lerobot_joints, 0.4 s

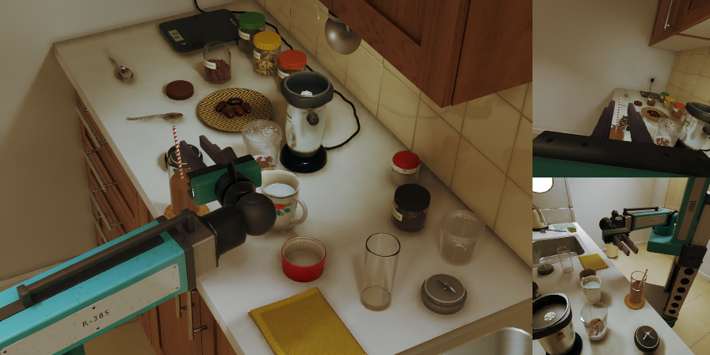R joints -54 92 29 82 -81 93, 189 630 1146, -70 70 -14, 71 70 0, 29. Torso joints 646. Camera 728 -630 2192, -23 74 -64, 95 31 2
{"j1.pos": -53.5, "j2.pos": 91.7, "j3.pos": 29.3, "j4.pos": 81.8, "j5.pos": -81.5, "j6.pos": 92.8, "grip.pos": 23, "t1.pos": 646.2}

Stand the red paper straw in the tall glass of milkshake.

{"done": true}
